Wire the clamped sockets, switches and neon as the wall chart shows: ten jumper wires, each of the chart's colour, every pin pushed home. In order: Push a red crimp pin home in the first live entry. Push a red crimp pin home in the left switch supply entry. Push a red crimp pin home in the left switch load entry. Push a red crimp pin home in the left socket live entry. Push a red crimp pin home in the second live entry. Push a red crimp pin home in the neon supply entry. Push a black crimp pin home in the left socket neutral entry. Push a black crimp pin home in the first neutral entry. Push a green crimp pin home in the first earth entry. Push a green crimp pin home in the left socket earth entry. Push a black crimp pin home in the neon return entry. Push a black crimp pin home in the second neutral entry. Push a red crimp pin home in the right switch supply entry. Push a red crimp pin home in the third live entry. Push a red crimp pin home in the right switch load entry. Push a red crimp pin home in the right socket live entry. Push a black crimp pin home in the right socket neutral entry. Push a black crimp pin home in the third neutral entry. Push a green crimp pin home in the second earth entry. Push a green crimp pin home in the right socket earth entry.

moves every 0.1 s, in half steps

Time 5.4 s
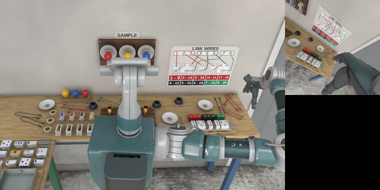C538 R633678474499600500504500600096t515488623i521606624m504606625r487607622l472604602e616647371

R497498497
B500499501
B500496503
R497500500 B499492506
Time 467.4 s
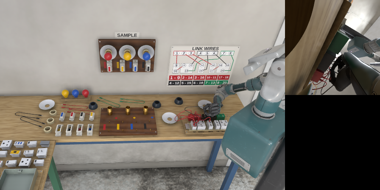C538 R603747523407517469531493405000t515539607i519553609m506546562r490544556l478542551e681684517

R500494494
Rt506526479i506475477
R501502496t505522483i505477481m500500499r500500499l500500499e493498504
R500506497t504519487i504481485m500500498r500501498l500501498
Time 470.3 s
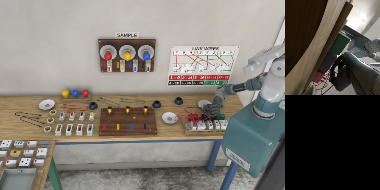C538 R603748523407518468531493405000t516539607i519553609m506546562r490543556l478542550e680684518

R497502497500500497500t505521484i505479483m500499503r500499502l500499501
R497498497504500487500t503508494i502493493m500499506r500498506l501498505
R497494497508498474500t502497499i500504498m500500507r500497507l501497506
R499490499514498460500t501496500i499506499m500500506r500498507l501499507
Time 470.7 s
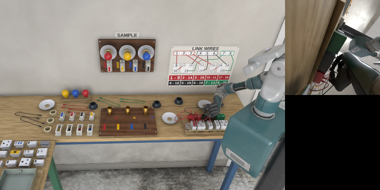C538 R603748523408524469531493405000t517539607i520554609m506544566r490541560l478540553e681681518

R500486497517496449500t500495500i498506499m500500506
R499484496519496440500t500497500i499503500m500499505
R496486496522496435500t500499500m500500502r500500502l500500501
R494486497522496432500m500500501e475456517
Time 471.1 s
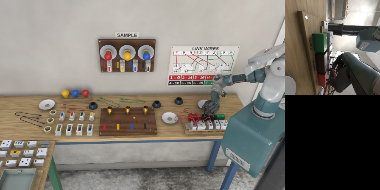C538 R603747523429565473531493405002t518535606i518560607m506544574r490540565l479539559e683673519

R494488497522496432500t500501500i500499500
R494490497524496431500
R496494496522498432500
R496494496519498438500
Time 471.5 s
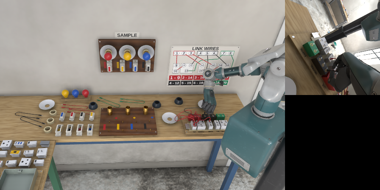C538 R604746524470594485531494405001t518535606i518559607m506544574r490540566l479539559e672665523

R496496496517498449500
R496498496512498462500
R499500496508500474500e458490509
R500500497504500487500
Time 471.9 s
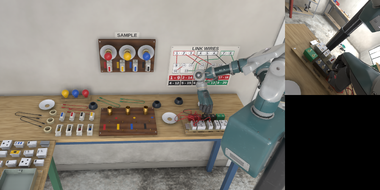C538 R604746524500600494530495405001t518536606i518559607m506544574r490540566l479539559e661661526

hold
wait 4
Rm499499501
R499500496
hold
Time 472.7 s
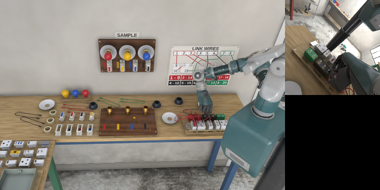C538 R604746524501600495530495405000t518536606i518559607m506543575r490540566l479539559e660661527

hold
hold
R501504496t500504500i501496500m500501500
R503508494
Ri500496500
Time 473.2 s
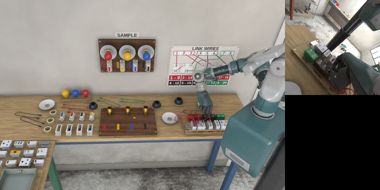C538 R604747524501600495530495405000t518539606i519555608m506543574r490540566l479539559e660661527

R500502497t500503500i500496500
Ri500496500
Rt500503500i501495500
R500504497t500501500i500499500
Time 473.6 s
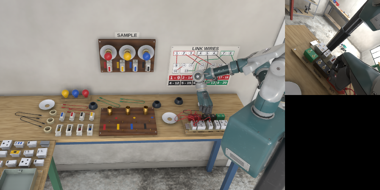C538 R604747524501600495530495405000t517539607i519554609m506544574r490540566l479539559e660661527

R500508497t502510494i502490494m500500499r500501498l500500499
R500518497t503520485i504481485m501500497r500500497l500500497
R500526497t505527478i506475479r500500497l501500497
R500532497t505526480m500500497r500500497
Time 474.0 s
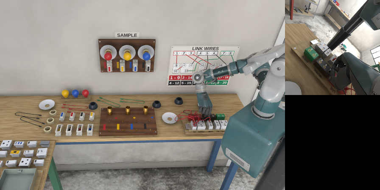C538 R604749523501600495530495405000t518541605i519553606m507544572r490540564l479539557e659663527

R501534499i505477482m500500497r500500497l501501498
R501530499t504524482m500500497r500500497l501501498
Rt504524483i505477484m500500497r500500497l500500498
Rt504524484m500500497r500500497l500500498
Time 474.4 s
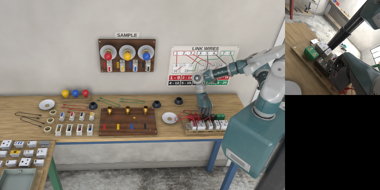C538 R604750523501600495530495405000t518542603i520553605m507544568r490540560l479540554e658663527

Rm500500497l500500498
Rm500500497r500501498l500501498
Rm500500497
Rr500501499l500501499
Rm500501498r499501499l500501499
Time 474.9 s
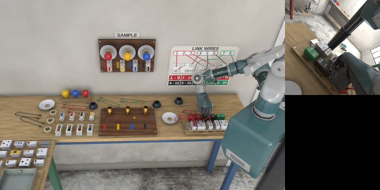C538 R604750523501600495530495405000t518542603i520553605m507544563r490541557l478541552e658663527

R504530499
R504532499r500501499
Rr500501499
Rr500502499
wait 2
R503516497
R503502497
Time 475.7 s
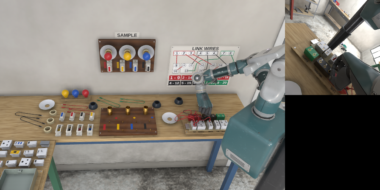C538 R604750523501600495530495405000t518542604i519553605m507545563r490543556l478542551e659663527

R503496497
R501494496t504524482
R501494496i506476481
Rt505525480i506476480
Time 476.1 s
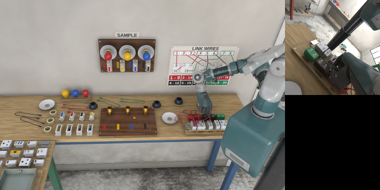C538 R604749524501600495530495405000t518542606i519552607m507545562r490543556l478542551e660663527

Rt505525479
Ri506476479
hold
Rt503518486i504482486m500500502r500499502l500499501
Rt501504496i501496496m500498507r500499504l500499503
Rt500493500i499507500m500500508r500496507l501497506
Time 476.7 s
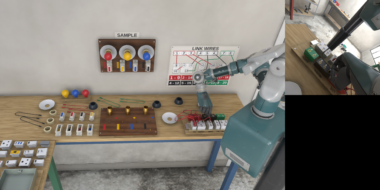C538 R604749523501600495530495405000t518541606i519553608m507544565r490542558l478541552e660663527

Rt500491500i499509500m500499508r500498507l501498507
Rt500491501i499509501r500499505
Rt499495501m499499504r500501503
Rt500499500i500501500m499500503r500500502
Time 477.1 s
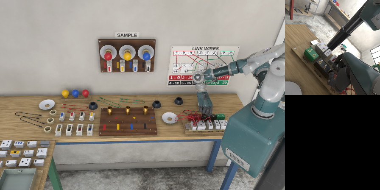C538 R605749523501600495530495405006t518532606i518562608m506543573r490540565l479539559e660662527

R499498499t500501500i500499500
R496478499500496500500
R491456497500490500500m500501501
R480438500501476501500m500501500e477472503
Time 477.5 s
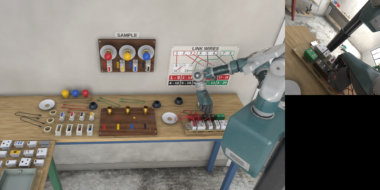C538 R604744524501600495533495406005t518533606i518562608m506543575r490540566l479539559e660661527

R469432503501464501500e463464503
R458434506500452503500m500500499e442468505
R455444506499446501500
R453456507500444503500
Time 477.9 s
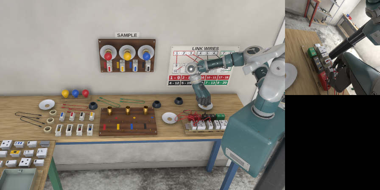C538 R597732525501600495558495418005t518533606i518562608m506544574r490540566l479539559e649654527

R455468509500444503500
R455478509500444503500
R453484507499446501500
R453490507499446501500
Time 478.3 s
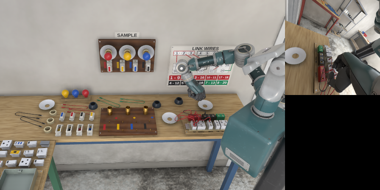C538 R586726528501600494588496452005t518533606i518562608m506544574r490540566l479539559e636651527

R455496509497444503500
R453498510497444503500
R453500510499444501500e446490486
R453502507499444501500e449492486
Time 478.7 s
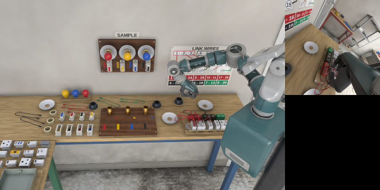C538 R576726530502600492600497491005t518533606i518562608m506544574r490540566l479539559e625650524

R453502507499444501500
R453504510499444501500
R453508510499444501500
R453514510497444500500
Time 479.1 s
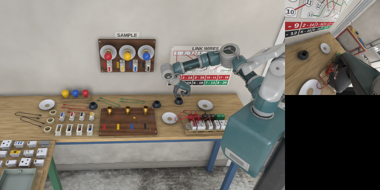C538 R566727533505600491595498532005t518533606i518562608m506544574r490540566l479539559e617650522

R453516510497446500500
R458516509497452500500
R466516506499458501500
R475512503499470501500
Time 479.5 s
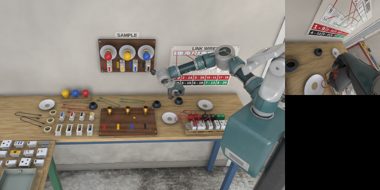C538 R558730535508599491577500563005t518533606i518562608m506544574r490540566l479539559e611651520

R483508500500480500500
R492502500500490500500
hold
hold
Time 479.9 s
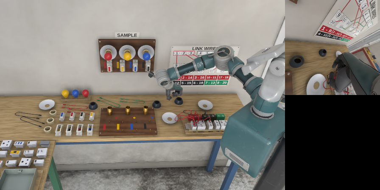C538 R555732536509599491571500571005t518533606i518562608m506544574r490540566l479539559e610651519

hold
B501501500
B504506500
B512515499
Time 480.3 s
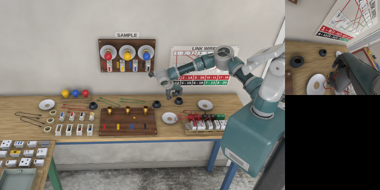C538 R555731536508599491571500570005t518533606i518562608m506544574r490540566l479539559e609651519

B521526499
B529536499
B534543499
B538548498
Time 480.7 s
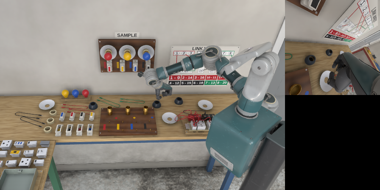C538 R537732536509599491571500570005t518533606i518562608m506544574r490540566l479539559e591652519

B540550498
B540550498
B537547498
B533541498
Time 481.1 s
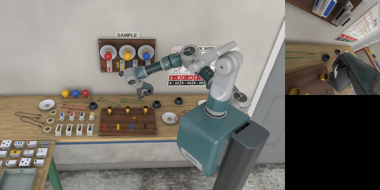C538 R514732536509599491572500570005t518533606i518562608m506544574r490540566l479539559e566651520

B527534498
B519525499
B511514499
hold
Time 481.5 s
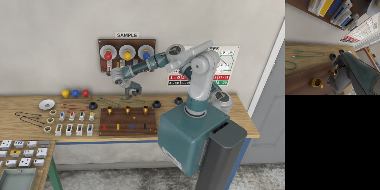C538 R497732536509599491572500569005t518533606i518562608m506544574r490540566l479539559e552651520

hold
hold
hold
hold
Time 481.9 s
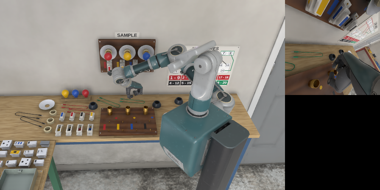C538 R498731537508599491572500569005t518533606i518562608m506544574r490540566l479539559e553651520

hold
hold
hold
hold
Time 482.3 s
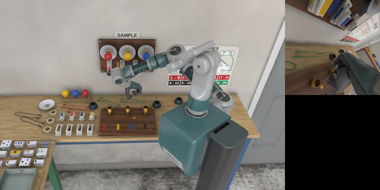C538 R498732537509599491572500569005t518533606i518562608m506544574r490540566l479539559e552651520

hold
R499476496500498500500t500498500i500501500
R496452496500494497500
R490438496500482494500
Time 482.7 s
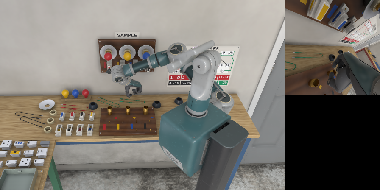C538 R497728537509599491571500570006t518532606i518562608m506544574r490540566l479539559e553648520

R483442492499468490500
R474458492498454487500
R469480492500446486500
R467500490500444486500
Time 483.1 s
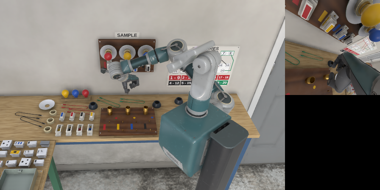C538 R493718536520598494546496589007t517531606i518563608m506544574r490540566l479539559e550643517

R469518489503444486500
R470554490504446487500
R475588495506452489500e480558503
R480602514506466491500e487590510
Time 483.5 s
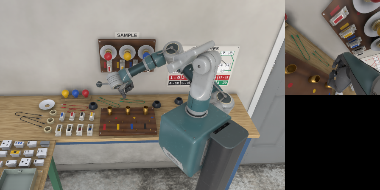C538 R487728535529595506508491599007t517531606i518563608m506544574r490540566l479539559e546648516

R485600541504480496500e494592509
R491584575501490499500e501582507
R496564598
R501548599e501560499
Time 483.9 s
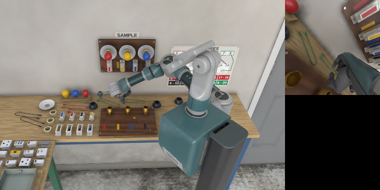C538 R485747549531594510498490599007t517531606i518563608m506544574r490540566l479539559e545664517

R498538585e496554493
R498528562
R499516541
R500506520
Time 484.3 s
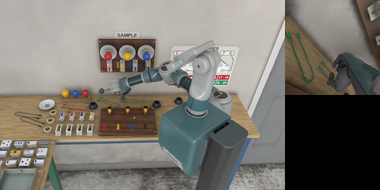C538 R484753564531595510498490600007t517531606i518563608m506544574r490540566l479539559e544673516

hold
hold
hold
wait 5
R501496499
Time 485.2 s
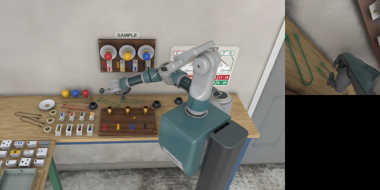C538 R484754565531595510498490599007t517531606i518563608m506544574r490540566l479539559e544673516

hold
hold
hold
R497504494500500511500t500501500i500498499
R496512493500498523500t501506498i501494497m500500498r500500498l500501499
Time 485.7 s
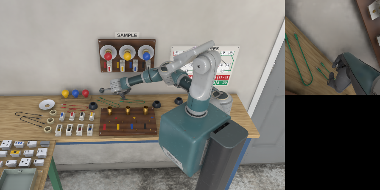C538 R484754564528595510499490599007t517531606i518562608m506544574r490540566l479539559e545673517

R496518493500496534500t500502499i500498499m501500500r500500499l500501500
R491524492500496540500t501506498i501495498m500500498r500500498l500500499
R490530490499496544500t499498502i499502502m500500501r500500501l500500501
R490534490500494542500
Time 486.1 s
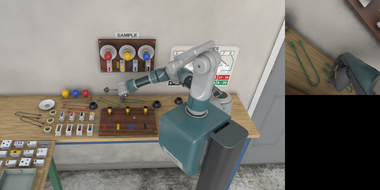C538 R481759563501599510499490599000t518536605i519558606m506544572r490540565l478539559e555674521

R493530493500496534500t499497501m500500502
R496526496499498521500
R497518497500498511500i500501500
R500512497
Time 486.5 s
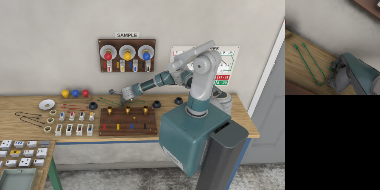C538 R479765563483598510498490599004t517533606i518561608m506544574r490540566l478539560e560678522

hold
R500504497
Rt501498502
hold
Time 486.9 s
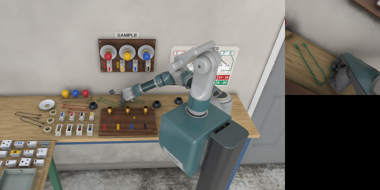C538 R479765563482598510498489599004t517534605i518561608m506544574r490540566l478539560e560679522

Rt501498502
hold
hold
R500502500t501500502i500498500
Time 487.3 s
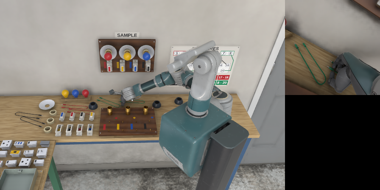C538 R479765563482598510498489599004t517534605i518561608m506544574r490540566l478539560e560679522

R500500500t500504501i500495500
R501500501
R501500501i501495500
Ri501495500
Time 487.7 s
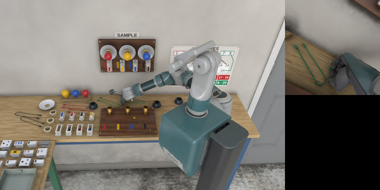C538 R479765563482598510498490599000t517537606i519556608m506543574r490540566l478539560e560678522

Rt500501500i501495500
R501500499500500500500t500497500i500499500
Rt501508495i501491494m500500498r500500499l501500499
R500496497t502516489i503485488m500500497r500500497l501500497
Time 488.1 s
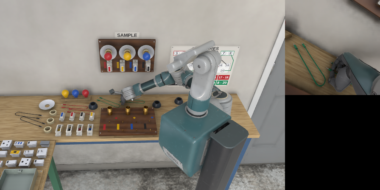C538 R479765564482598510498490599000t518537606i519553608m506543574r490540566l479539559e561678522

R500490497t502515490i503487490m500500497
R500480497t502516491i503485490m500500497r500500497l500500497
R500472497t502515492i503486491m500500497r500500497l500500498
R500470497t501512494i502488493m500500497r500500497l500500498
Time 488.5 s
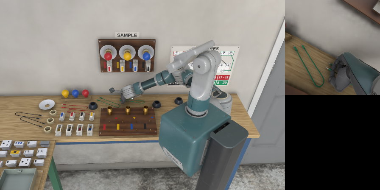C538 R479762564482598510498490599000t517538606i519553608m506544570r490540562l479540556e562676523

R499472496t502513493m500500497r500500497l501501498
R500482497i503487492m500500497r500500497l501501498
Rm500500497l500501498
hold
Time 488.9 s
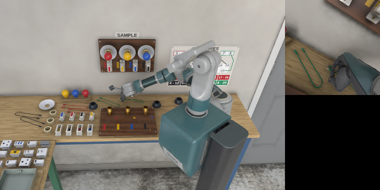C538 R479758564482598510498490599000t517538606i519552608m506544566r491540558l479541553e562674524

Rt502514492i503487491m500500497r499501498l500501498
hold
hold
Rm500501499r500502499l500500499
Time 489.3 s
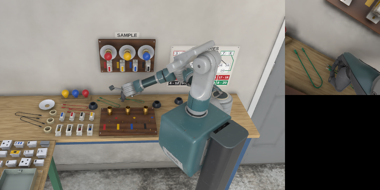C538 R479758564482598510498490599000t517538606i519552608m506544563r490541557l479542551e562674524

hold
hold
hold
hold
hold
